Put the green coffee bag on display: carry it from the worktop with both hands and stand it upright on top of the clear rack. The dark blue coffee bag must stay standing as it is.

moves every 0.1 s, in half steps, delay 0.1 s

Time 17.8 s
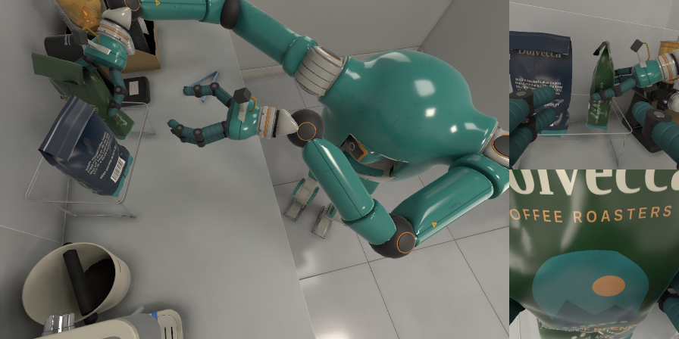C564 R412616347464548420408496539098t500438645i512555647m488553647e488616436 L471600330401501517517495599070t500544646i512458647m488457647e579635278

R497506501t500483496m500522496
R500502500500500500500t500489496i500514496m500516496
Rt500494498i500507498m500509497
hold
Rt500498499
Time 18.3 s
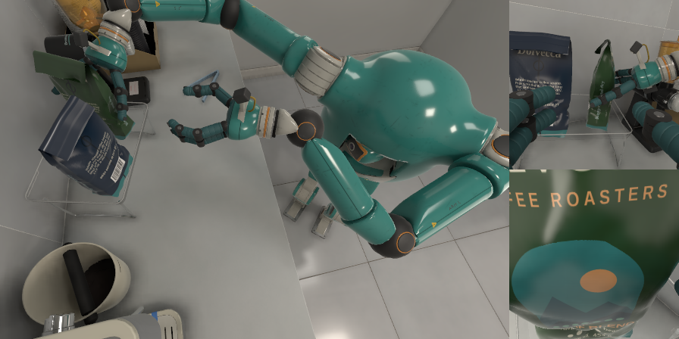C564 R412617347464549420408496539126t500417641i512582642m488581642e488616436 L471600330401501517517495599070t500544646i512458647m488457647e579635278

Rt500501500
Rt500501500
hold
R502498501
R505490510
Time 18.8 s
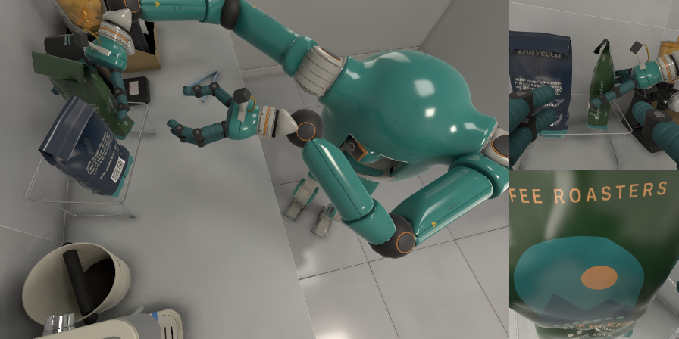C564 R412617347464549420408496539126t500417641i512582642m488582642e488616436 L471600330401501517517495599070t500544646i512458647m488457647e579635278

R514482523
R524472533500502500500 L500500500
R532462540e520512521
R542452542501504498500e520512521
R548448543501506498500e519508519
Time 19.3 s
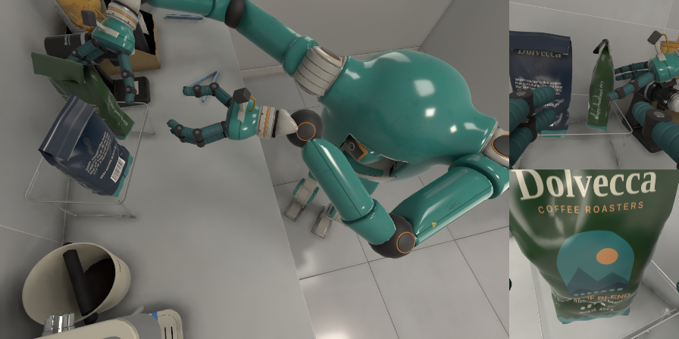C564 R418610355463549421409496540126t500417641i512582642m488582642e492617440 L471600329401501517517495599070t500544646i512458647m488457647e579634278

R548448541502506501500
R545452537
R541454532
R536466526
R519480514500500500500
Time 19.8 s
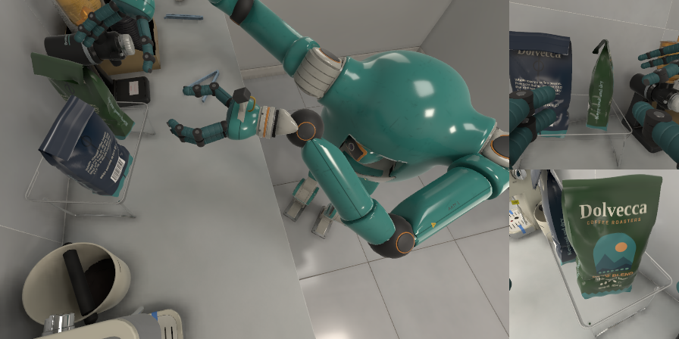C564 R431596365460549422410496543126t500417641i512582642m488582642e497618445 L471600330401501517517495598070t500544646i512458647m488457647e579635278

hold
R500500500
hold
hold
hold
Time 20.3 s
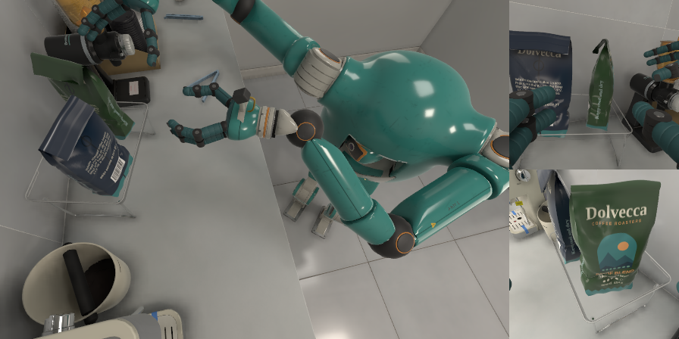C564 R432594366460549423410496544126t500417641i512582642m488582642e498618445 L471600330401501517517495599070t500544646i512458647m488457647e579635278

hold
hold
hold
hold
hold
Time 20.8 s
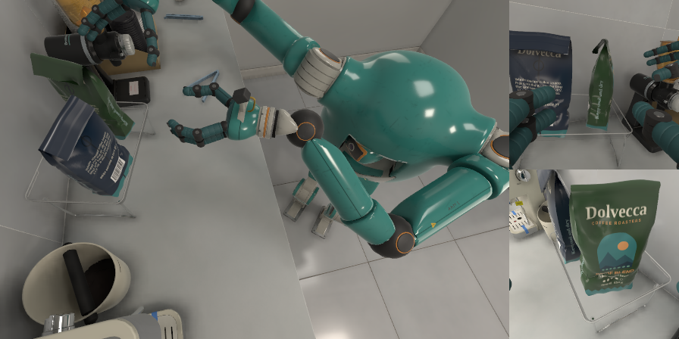C564 R432594366460549423410496544126t500417641i512582642m488582642e498618445 L471600330401501517517495599070t500544646i512458647m488457647e579635278

hold
hold
hold
hold
hold
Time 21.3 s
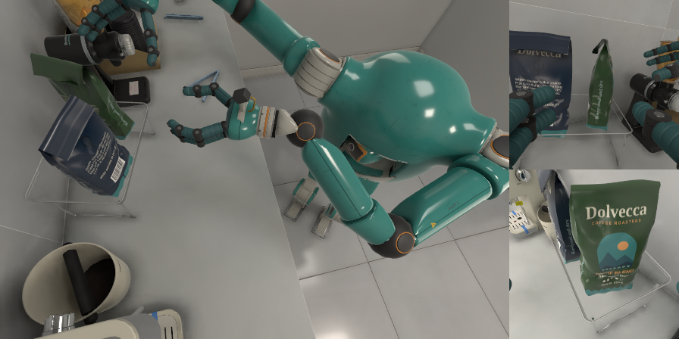C564 R432594366460549423410496544126t500417641i512582642m488582642e498618445 L471600330401501517517495598070t500544646i512458647m488457647e579635278

done
